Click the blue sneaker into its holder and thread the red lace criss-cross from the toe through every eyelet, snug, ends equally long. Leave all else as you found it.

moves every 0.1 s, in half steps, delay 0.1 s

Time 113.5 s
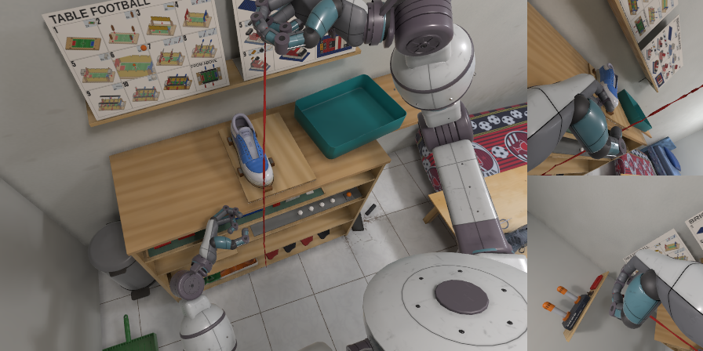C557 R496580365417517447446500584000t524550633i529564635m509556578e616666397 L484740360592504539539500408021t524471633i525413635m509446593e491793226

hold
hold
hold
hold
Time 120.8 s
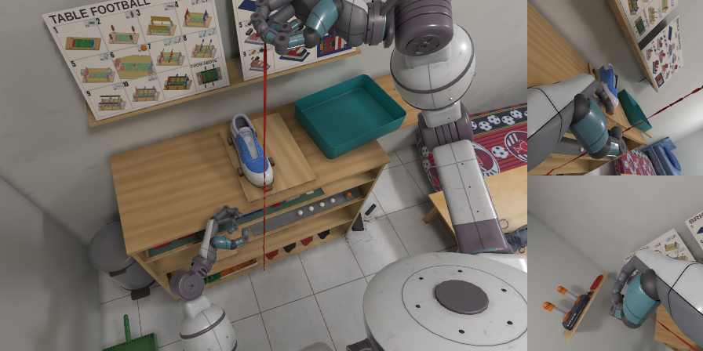C557 R496580365417517447446500584000t524550633i529564635m509556578e616666397 L484740360592504539539500408021t524471633i525413635m509446593e491793226

hold
hold
hold
hold
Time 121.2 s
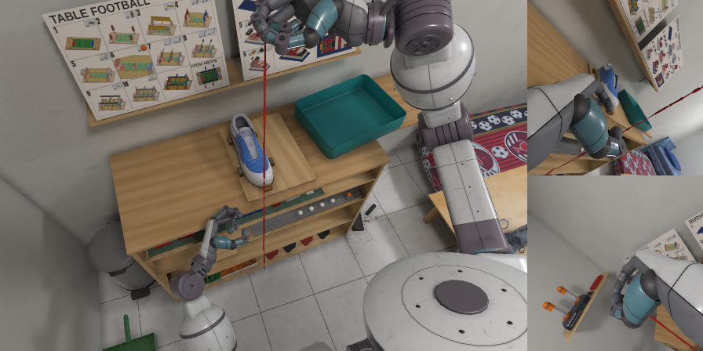C557 R496580365417517447446500584000t524550633i529564635m509556578e616666397 L484740360592504539539500408021t524471633i525413635m509446593e491793226

hold
hold
hold
L504500501
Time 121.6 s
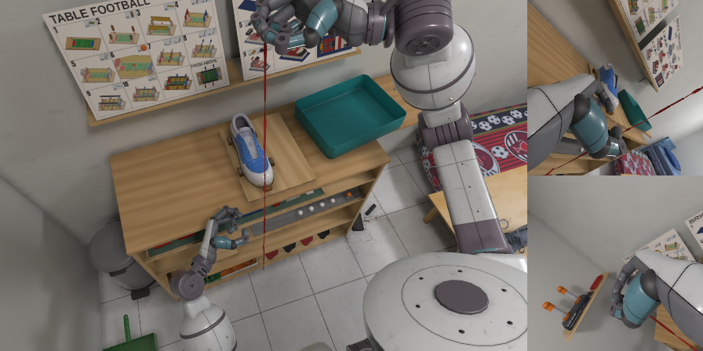C557 R496580365417517447446500584000t524550633i529564635m509556578e616666397 L484740360592504539539500408021t524471633i525413635m509446593e491793226

L518500509
L537502515
L546502519
L548502519
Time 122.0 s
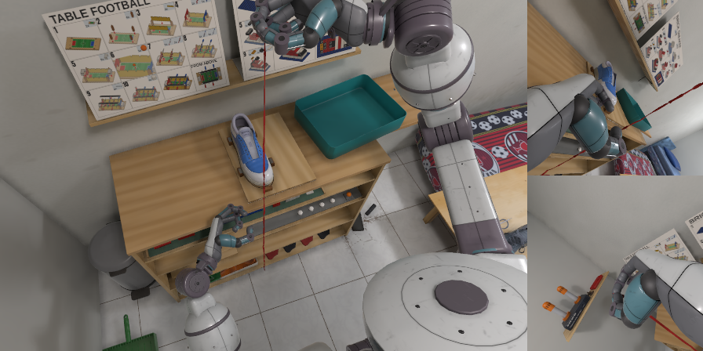C557 R496580365417517447446500584000t524550633i529564635m509556578e616666397 L489740362592504539539500408021t524471633i525413635m509446593e493794226

L548502521
L548502521e503500503
L546504519e484496492
L543504517e489498494
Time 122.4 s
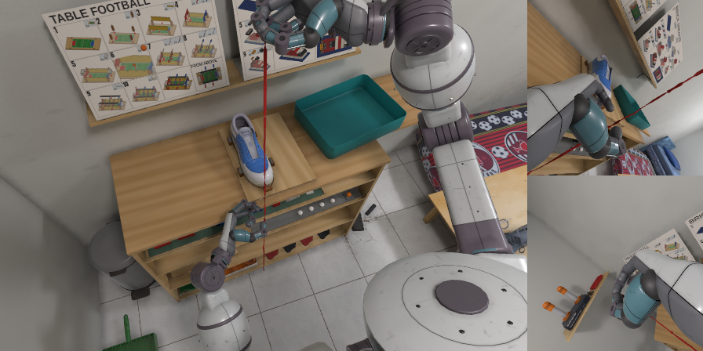C557 R496580365417517447446500584000t524550633i529564635m509556578e616666397 L499741367592504539539500408021t524471633i525413635m509446593e496795228

L526502511500500500500e501500503
L509498503
hold
L500500500
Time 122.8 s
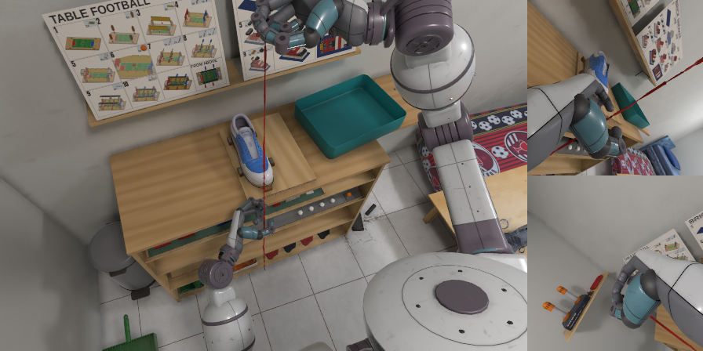C557 R496580365417517447446500584000t524550633i529564635m509556578e616666397 L503741369592504539539500408021t524471633i525413635m509446593e495795227

hold
hold
hold
hold
hold
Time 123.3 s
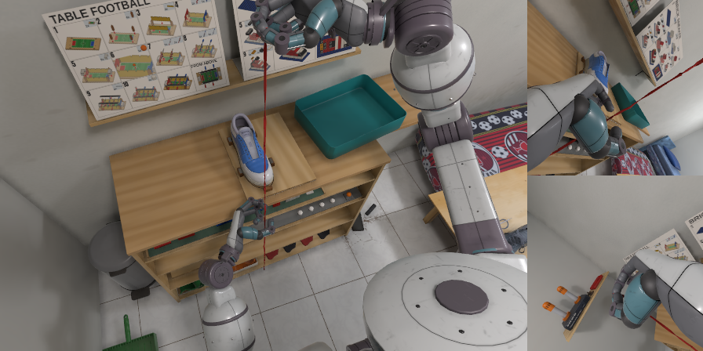C557 R496580365417517447446500584000t524550633i529564635m509556578e616666397 L503741369592504539539500408021t524471633i525413635m509446593e495795227

hold
hold
hold
hold
